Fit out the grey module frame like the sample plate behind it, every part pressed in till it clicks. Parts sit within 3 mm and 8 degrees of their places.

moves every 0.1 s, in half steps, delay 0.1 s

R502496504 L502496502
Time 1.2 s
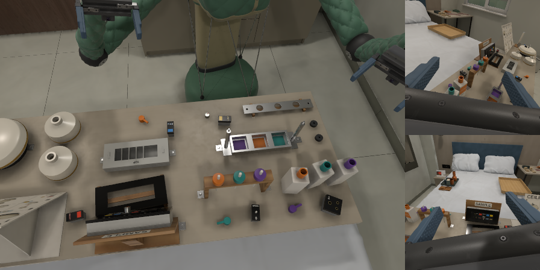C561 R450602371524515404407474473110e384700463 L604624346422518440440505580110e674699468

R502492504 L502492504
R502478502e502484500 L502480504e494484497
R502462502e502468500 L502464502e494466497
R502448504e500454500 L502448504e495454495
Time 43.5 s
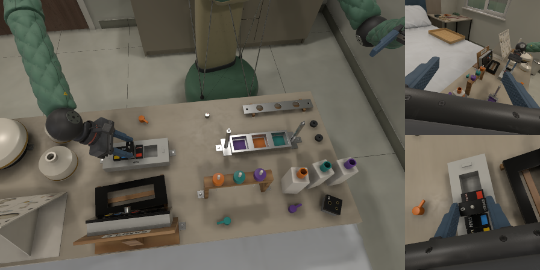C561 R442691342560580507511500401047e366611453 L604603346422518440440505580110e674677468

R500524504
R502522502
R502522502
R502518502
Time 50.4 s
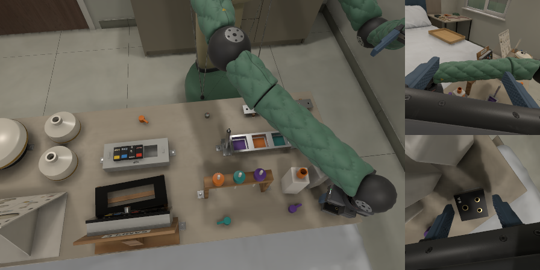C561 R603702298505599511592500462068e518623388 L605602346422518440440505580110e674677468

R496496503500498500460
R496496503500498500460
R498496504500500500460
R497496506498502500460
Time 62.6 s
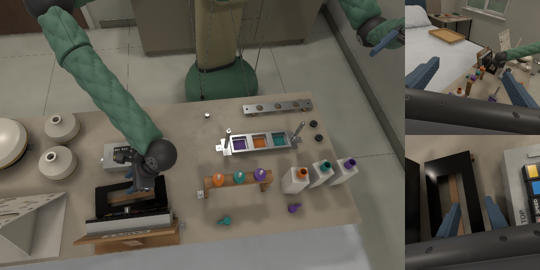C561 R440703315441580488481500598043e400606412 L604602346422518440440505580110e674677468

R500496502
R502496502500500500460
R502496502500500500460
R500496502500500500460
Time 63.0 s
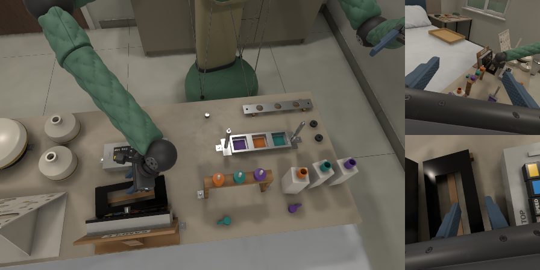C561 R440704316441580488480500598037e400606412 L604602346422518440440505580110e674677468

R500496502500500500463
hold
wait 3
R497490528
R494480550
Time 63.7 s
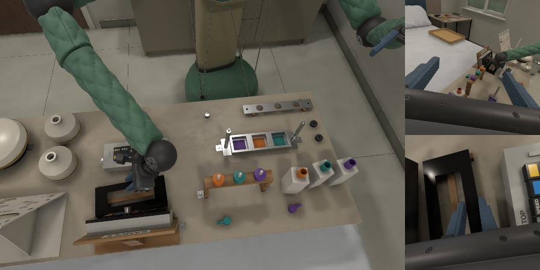C561 R440704315441580488480500598023e400606412 L604602346422518440440505580110e674677468

R495444544
R499406522500502500500e489472511
R503388510500504500500e495464505
R503386508e498470504
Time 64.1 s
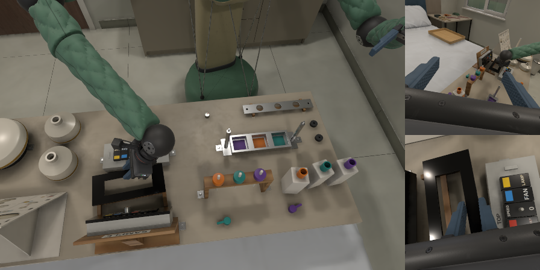C561 R439693323441580488481500598023e393602419 L604602346422518440440505580110e674677468

R503382510500504500500e495468507
R500388516
R502400534500504502500
R505422559
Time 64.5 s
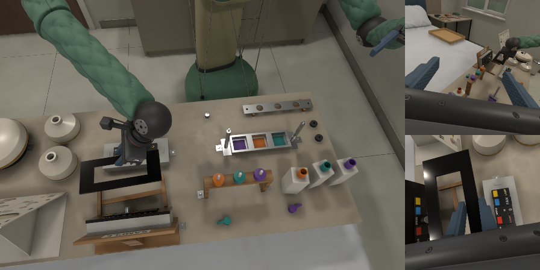C561 R439666326441580490483501599023e387594425 L604602346422518440440505580110e674677468

R508456586500502500500
R510486604500504500500
R507530592e481514520
R506566567502504500500e496516503
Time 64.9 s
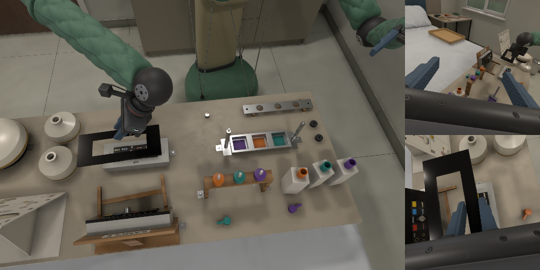C561 R441660344441580490485501599023e379596433 L604602347422518440440505580110e674677468

R505592541e507522489
R502602520500504500500e515524480
R501596510e519522476
R501580506
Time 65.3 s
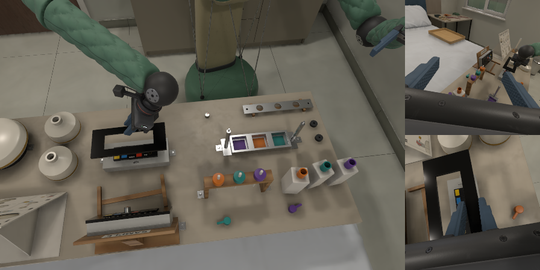C561 R442680351440580493488500599023e380600432 L604603346422518440440505580110e674678468

R502560504500502500500
R502538504
R502520504
R502504502
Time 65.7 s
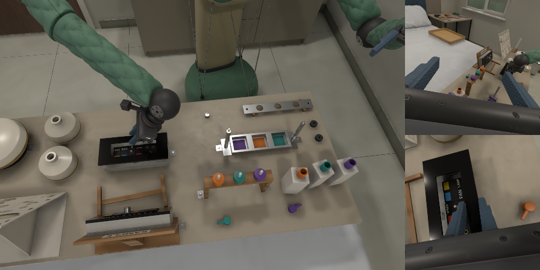C561 R442692352440580494489500599023e382603430 L604602346422518440440505580110e674678468

hold
hold
R500502500504500500500
R498508498508500501500
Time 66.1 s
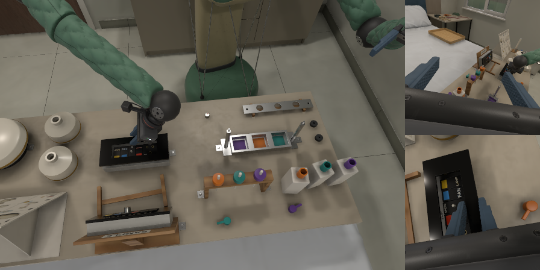C561 R442693352440580494489500599023e382603430 L604602346422518440440505580110e674678468

R498510498
R502506500
R503502506
R505498511500500500500
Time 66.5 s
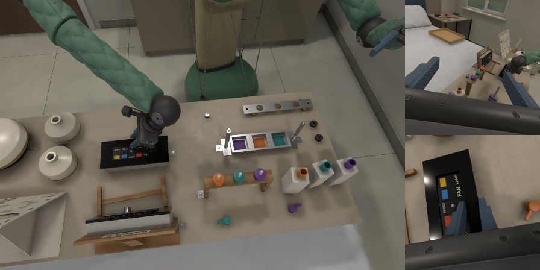C561 R441696351440580496489496599023e384604428 L604603346422518440440505580110e674678468

hold
R502496504500500500511
hold
hold
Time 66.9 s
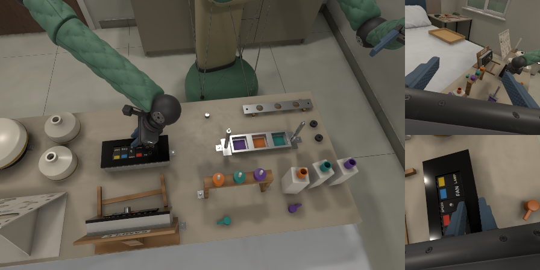C561 R442696352440580496489497599023e383604428 L604602346422518440440505580110e674678468

hold
R502494500500500500529
R503486490
R503478478498500500500
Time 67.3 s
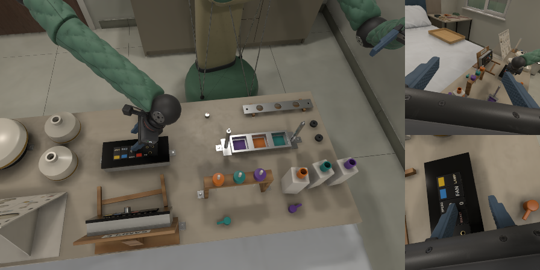C561 R442695352440580496489496599063e383604428 L604602346422518440440505580110e674678468

R505484462494500499500
R504494452492500499500
R504508468
R501516490
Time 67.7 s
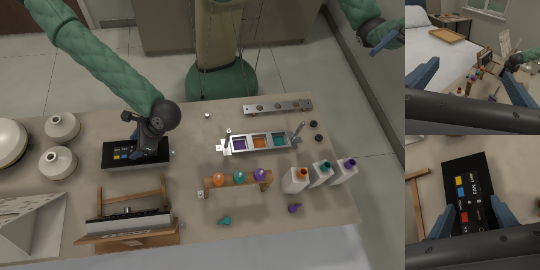C561 R442694343440580493489500599063e386603425 L604602346422518440440505580110e674678468

R500518502e516504484
R500518502e516502484
R502518502
R502524502
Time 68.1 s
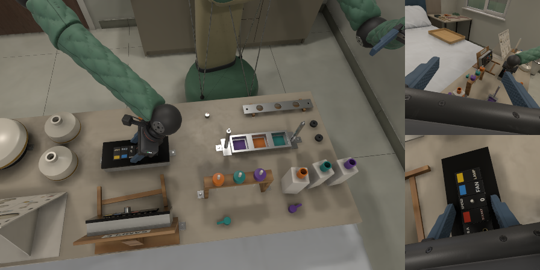C561 R443697342440580493489500599063e388603424 L604602347422518440440505580110e674678468

R500526502
hold
hold
hold
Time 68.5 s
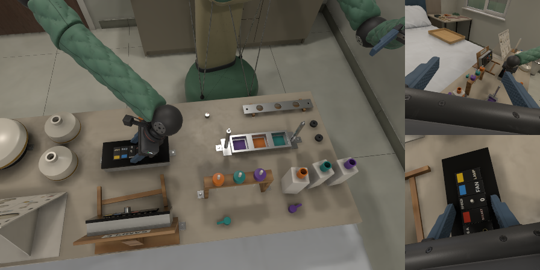C561 R442697342439579493489500599063e389604423 L604602347422518440440505580110e674678467

hold
R500510504
R499492506
R501468506498496496500
R509444511498488498500
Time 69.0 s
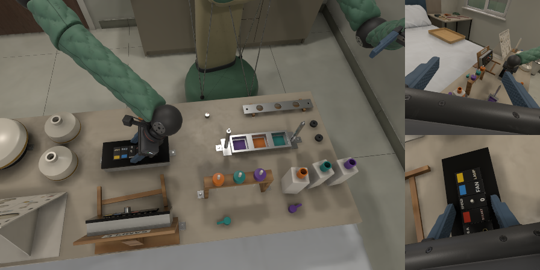C561 R443695342440579492488500599063e387604424 L604603345422518440440505580110e674678467

R535436530498478500500e495480505
R561446548498468502476
R578464556498464504500
R584480558498462504500
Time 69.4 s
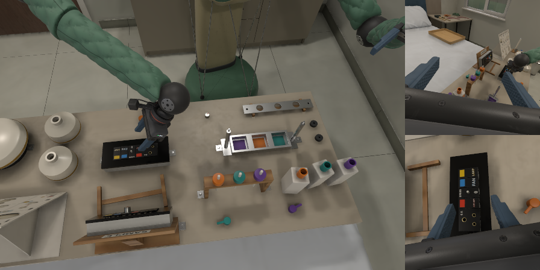C561 R454684351442579478466501594041e385600427 L605602347422518440440505580110e675677468

R586488557498464504500e523490477
R587492561500464502500
R589492563498462502500
R587494563498462502500e534496468
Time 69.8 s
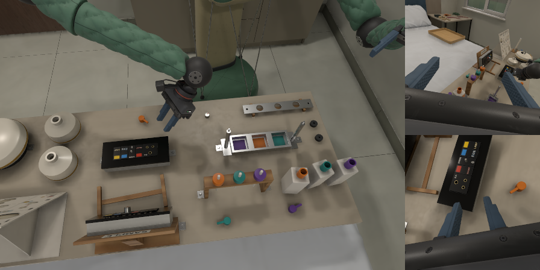C561 R470683361448577464445501583039e387599425 L604603346422518440440505580110e674678468

R589498563498462504500e541496461
R589504561498462504500e550498456
R589514561498462502500e550504456
R586518557496464500500e552506456
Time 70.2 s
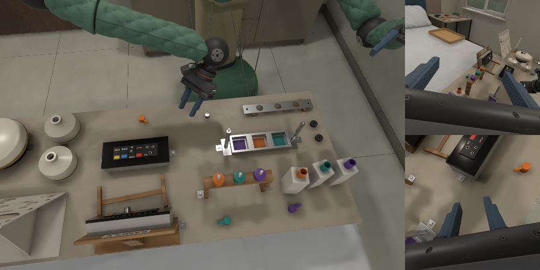C561 R489684374458575449423501564039e394598418 L604602346422518440440505580110e674678468

R573530549496468502500e552512456
R556538539498472502500e547518463
R534540522500480500500e529520477
R517536510500486500500e518516486
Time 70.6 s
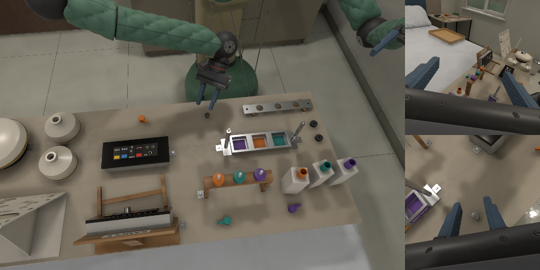C561 R504691383471574439411502545039e404600410 L604602346422518440440505580110e674678468

R505520505e513512492
R502504502
hold
hold
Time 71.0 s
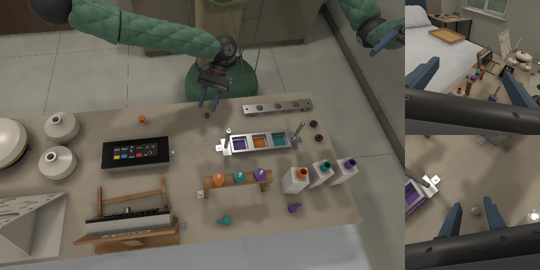C561 R505695384473574438409502541039e405602409 L604602346422518440440505580110e674678468

R502524500500500502500
R504550498500500504500
R504552498e529526479
R502534500e522518483
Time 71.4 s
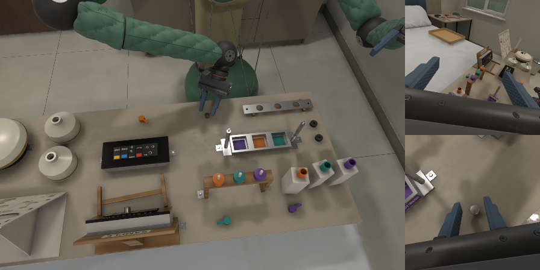C561 R505703383472573438409500541039e409606406 L604603346422518440440505580110e674678468

R500518502e513510492
R500508504
hold
hold
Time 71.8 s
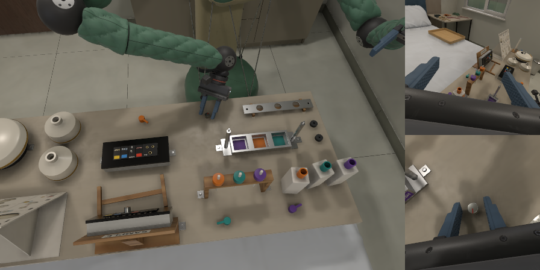C561 R505706383472573438409500541039e410608405 L604602346422518440440505580110e674678468

R502496502500500500462
hold
hold
hold
hold
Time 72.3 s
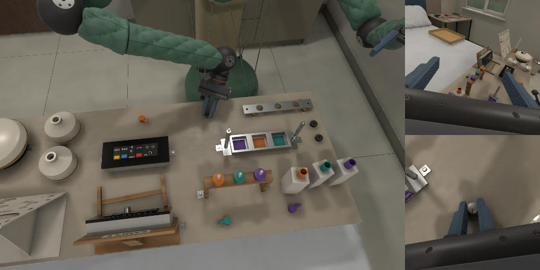C561 R505706383472573438409500541017e410608405 L604602346422518440440505580110e674678468

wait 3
R502498502
hold
hold
R500476502
R498450500
R487426492e476466519
R474414485e458456531
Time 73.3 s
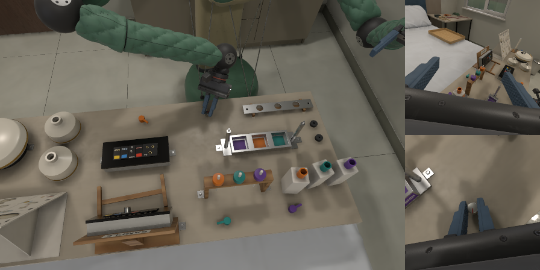C561 R505700383472573438409501541017e406603408 L604603346422518440440505580110e674678468

R455422474e440464547
R438432462e430478560
R427450453e428490566
R423464450e427502568
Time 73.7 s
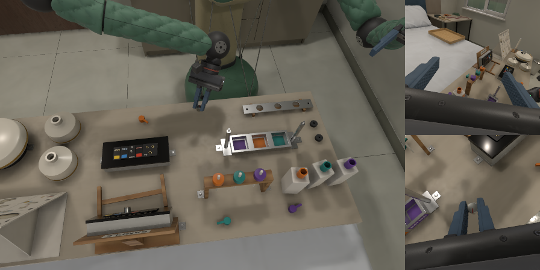C561 R495686377472573438409500541017e394598418 L604602346422518440440505580110e674678468

R422476448498494500500e426526576
R422482448498486500500e430534582
R424490448498476502500e433526585
R427494451500468502500e439522585
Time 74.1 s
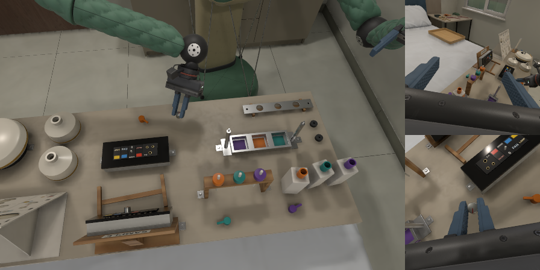C561 R478681365475573437407501537017e377602436 L604602346422518440440505580110e674678468

R427496451500464500500
R429498451498464500500
R429502451498464500500
R431504451500464500500
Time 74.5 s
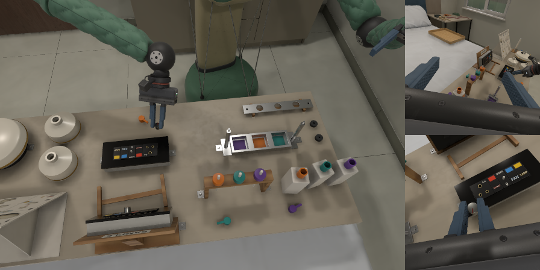C561 R462680355491573432401500513017e364607457 L604602346422518440440505580110e674678468

R433508454500464500500
R435514456498466500500
R448522467498470500500
R462530477500476500500
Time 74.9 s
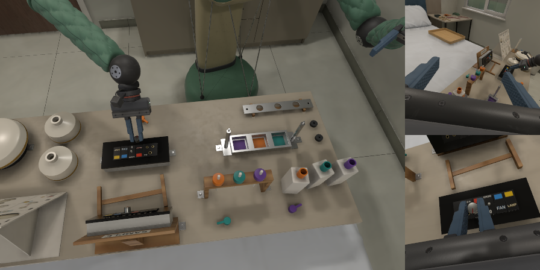C561 R447683344509573432401500486017e358611471 L604602346422518440440505580110e674678468

R481532488500484500500
R496530498500492500500
R502518502500496500500
hold
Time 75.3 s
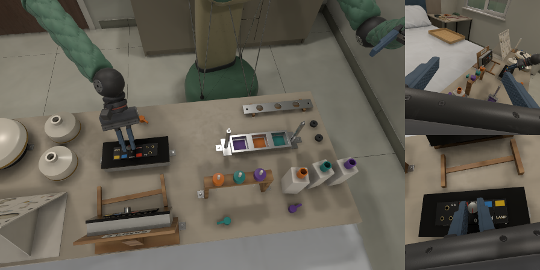C561 R442691340519573434404501473017e357611472 L604602346422518440440505580110e674678468

hold
hold
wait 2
R500500504
R500504504
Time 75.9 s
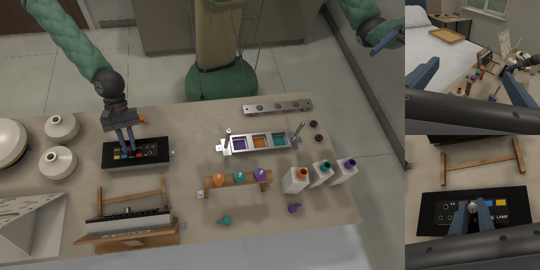C561 R442692340519573434404501473017e357611472 L604602346422518440440505580110e674678468

R502504504
R502502502
R502504502
R502506502
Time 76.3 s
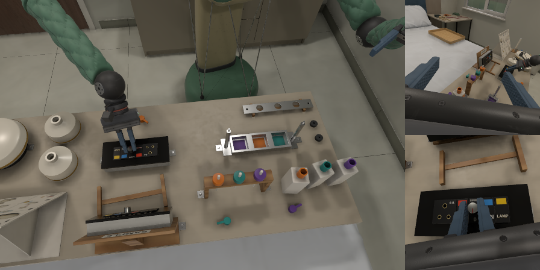C561 R442693341519573434404501473017e358611471 L604602346422518440440505580110e674678468

hold
hold
hold
R500500502
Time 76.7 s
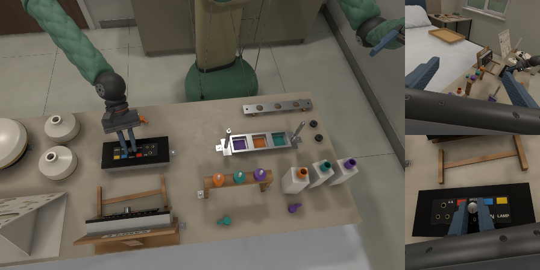C561 R442694341519573435404501473017e358611471 L604602346422518440440505580110e674678468

R500508502
R500512502
R500518504
R500524504
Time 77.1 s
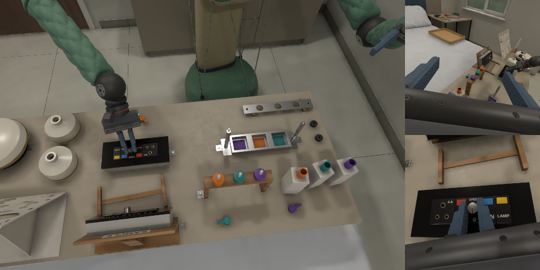C561 R442695341519572434404500473017e358611471 L604602347422518440440505580110e674678468

R502526502
hold
hold
R500526502
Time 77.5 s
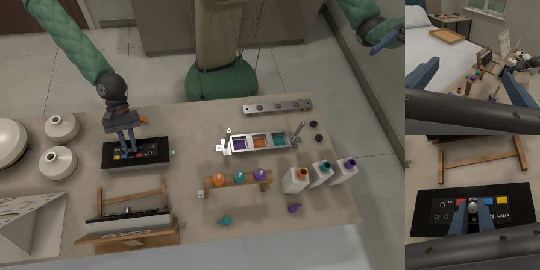C561 R442695341519572433404500473017e358611470 L604602347422518440440505580110e674678468

hold
hold
R500516502
R500506504504500500513
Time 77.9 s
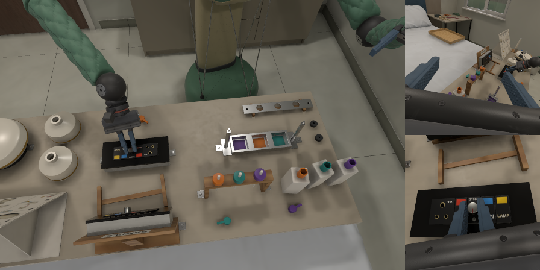C561 R442695341519572433404500473017e358611470 L604602346422518440440505580110e674678467

R502504504
hold
R500498504502500502500
R500494502
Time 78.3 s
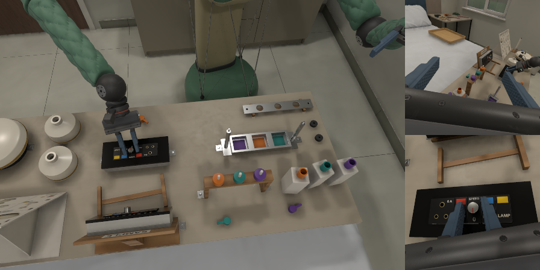C561 R442696341519573434404500473030e358612471 L604603346422518440440505580110e674678468

R500474502
R502446502
R502420504
R502406504500500500540
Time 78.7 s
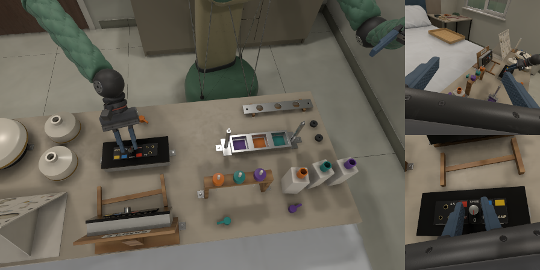C561 R441689341518573434404500473030e357611472 L604602346422518440440505580110e674678468

R499398508498500500540
R498402514498500500540
R495422528498500500540e493510527
R491444539498500500540
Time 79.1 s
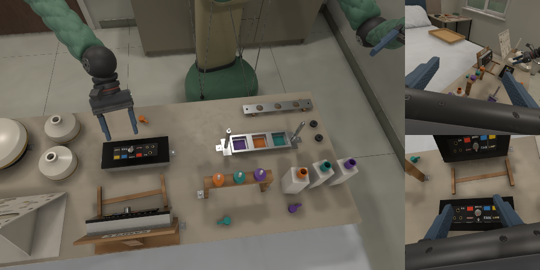C561 R441668343519572434404500473070e355611479 L604602346422518440440505580110e674678468

R489468543
R491488537
R495498522
hold
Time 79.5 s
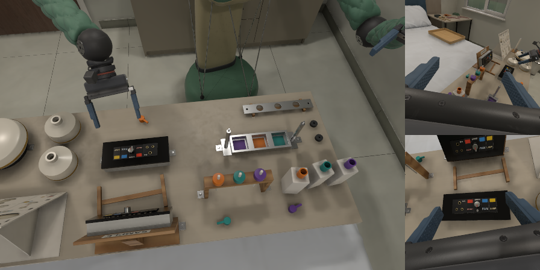C561 R439663351519572433404500473110e353615488 L604602346422518440440505580110e674678468

hold
hold
hold
hold
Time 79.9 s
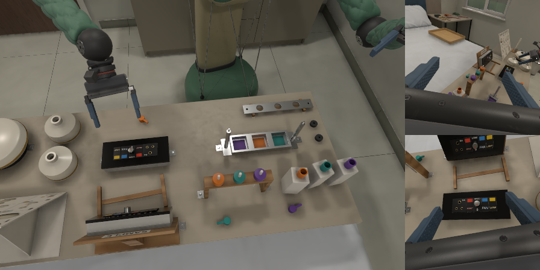C561 R439663351519572433404500473110e353615489 L604602346422518440440505580110e674678468

hold
hold
hold
hold
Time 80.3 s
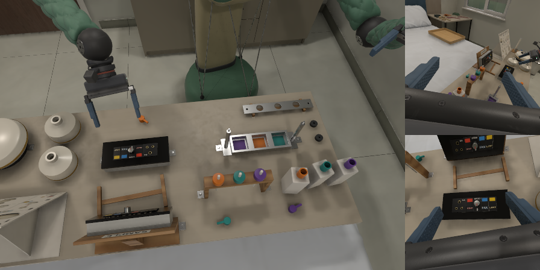C561 R439663351519572433404500473110e352615489 L604602346422518440440505580110e674678468

hold
hold
hold
hold
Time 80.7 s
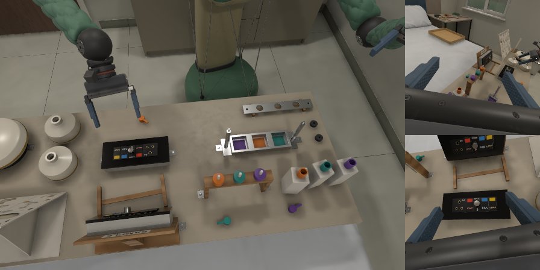C561 R439663351519572433404500473110e352615489 L604602346422518440440505580110e674678468

done
